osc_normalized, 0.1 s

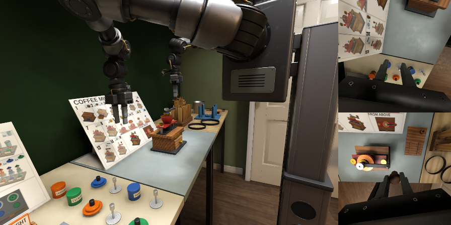R 504 -102 1146, 0 0 -100, 43 -90 0, 28. L 509 311 1074, 0 0 -100, -98 -18 0, 34. Base. Camera -33 698 1227, 58 -79 -19, -81 -59 -4

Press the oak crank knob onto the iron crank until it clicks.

[0.006, 0.037, -0.026, 0.000, 0.000, 0.000, 0.97, 0.000, 0.000, 0.000, 0.000, 0.000, 0.000, 0.39, 0.000, 0.000, 0.000]
